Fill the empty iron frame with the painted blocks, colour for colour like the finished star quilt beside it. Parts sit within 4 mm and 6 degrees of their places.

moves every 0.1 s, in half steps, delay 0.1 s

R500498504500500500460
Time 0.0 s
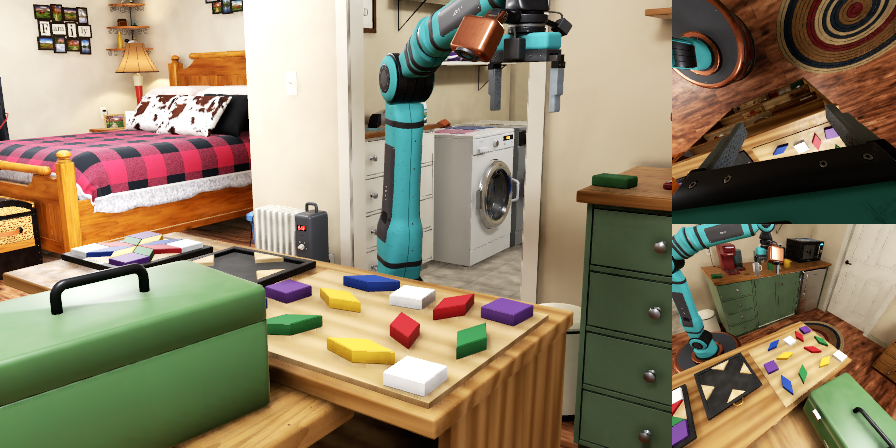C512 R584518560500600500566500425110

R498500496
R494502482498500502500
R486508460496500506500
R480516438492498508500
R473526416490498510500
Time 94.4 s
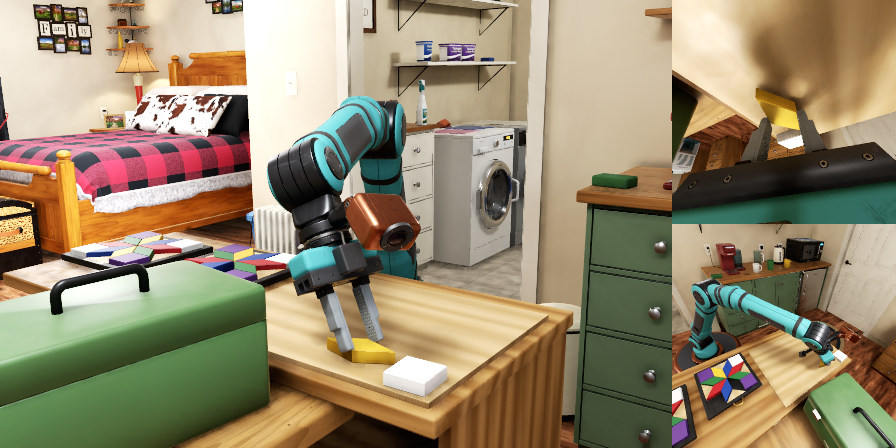C512 R508583455530587461581499559037

R486450526500512500500
R470450548500522500500
R452456576500532502500
R435466598498538502500
R427476608498542502500
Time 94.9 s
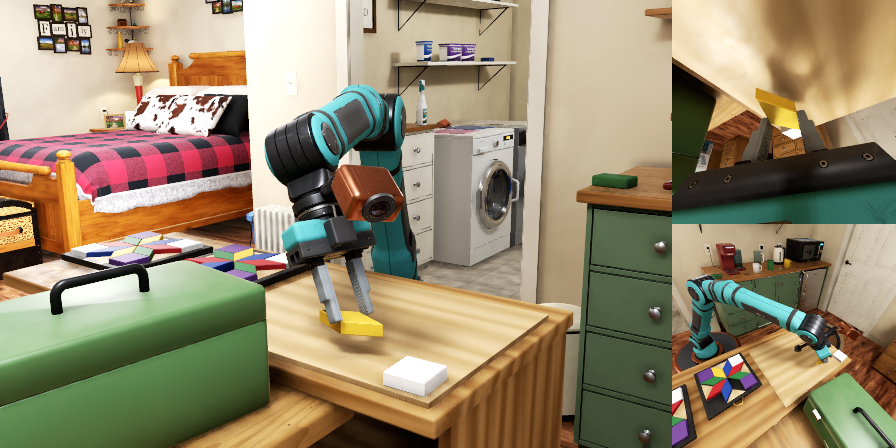C512 R502574464524587457588499548037

R427484610500544500500
R427490610502544502500
R427492610502544502500
R425492612500542502500
R425492612500544502500
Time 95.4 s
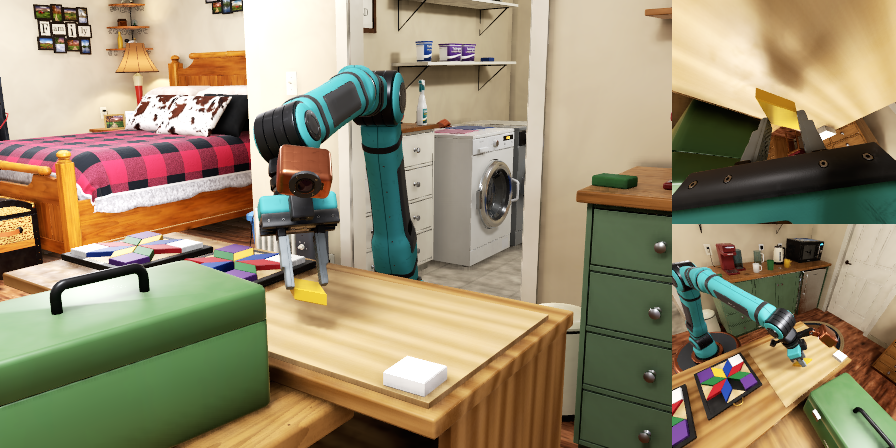C512 R486572487509587451599500517037

R425494612500544500500
R427496612502544502500
R425500612502542502500
R425502614502542502500
R425502614500544502500
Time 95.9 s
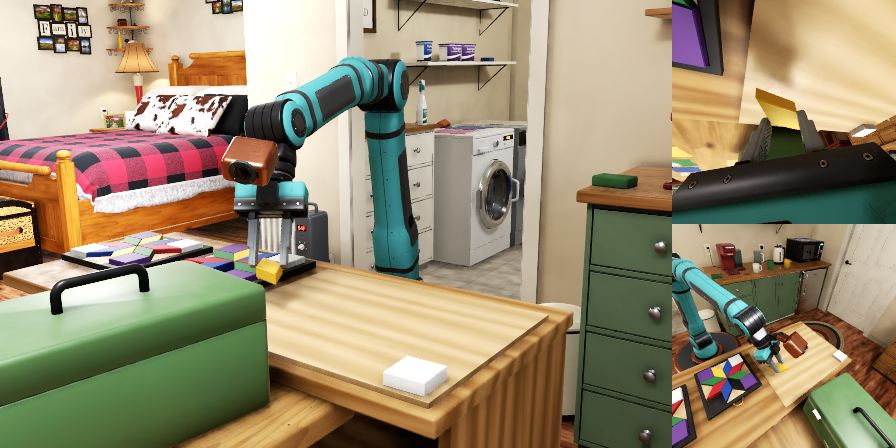C512 R470572511493587451599500484037

R427504614500544500500
R427506612500544500500
R429510606502542500500
R435514598502540502500
R448518580502532502500
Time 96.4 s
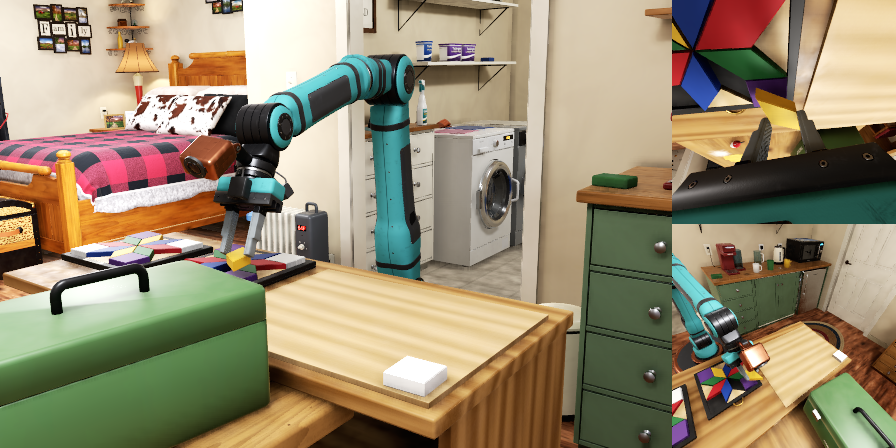C512 R455574535478587456589499454037

R464522560502524502500
R478518536502516502500
R490510518
hold
R500498502500500500500
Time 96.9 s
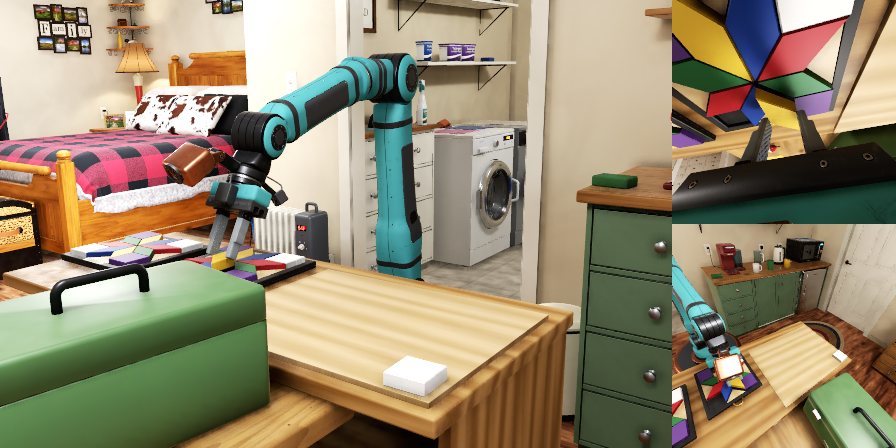C512 R448578545471587460581500441037

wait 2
R500500502
R500504502498500500500
R500508502
R500508502
R502510502
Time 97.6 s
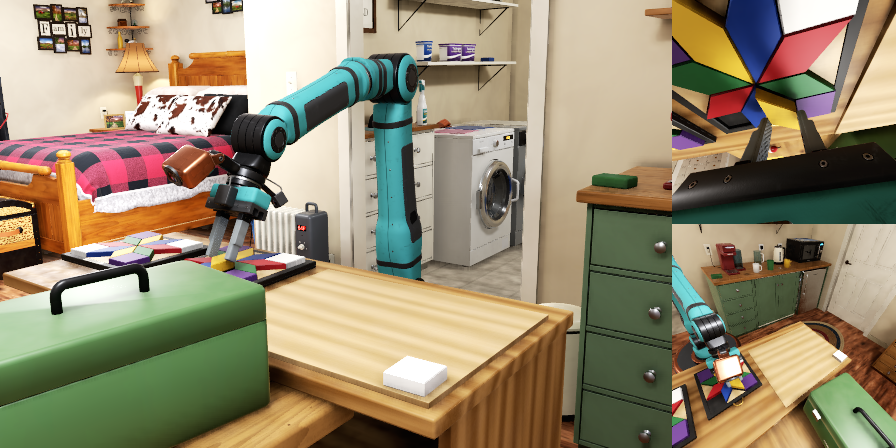C512 R448579545471587460581500441037

R502510502
R502510502
R500508502
hold
hold
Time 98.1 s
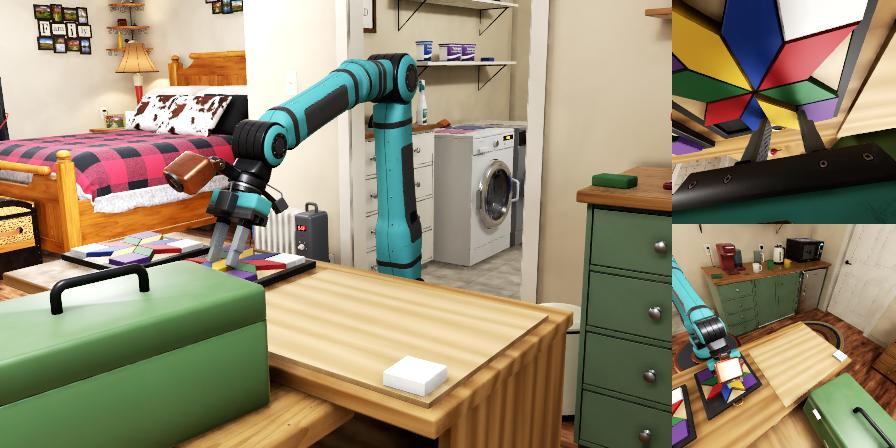C512 R448582544471587460581500441037

hold
R502498502500500500534
hold
hold
R500498502
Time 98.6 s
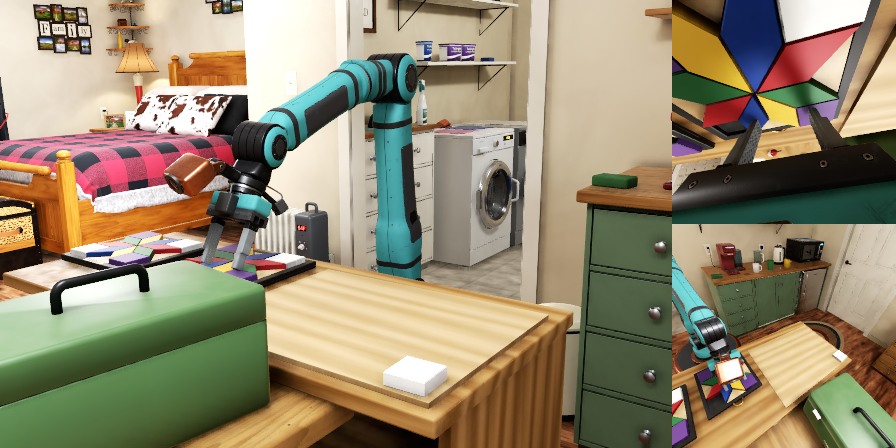C512 R448582544471587460581500441071

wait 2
R502484500
R504472496
R516460478
R530458458
R550460430
